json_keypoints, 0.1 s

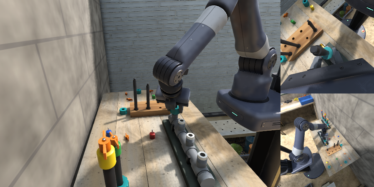R 450 106 98, -28 -49 -83, -87 49 0, 36. Base. Camera 628 636 401, -7 -92 -39, -99 10 -4
{"arm": {"points": [483.7, 164.2, 197.3, 475.1, 91.8, 97.8, 425.9, 119.6, 97.9]}, "base": [0.0, 0.0, 0.000]}

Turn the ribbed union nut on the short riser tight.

{"arm": {"points": [503.1, 148.8, 196.7, 467.5, 86.9, 97.3, 436.3, 123.8, 97.2]}, "base": [0.1, 0.0, 0.000]}
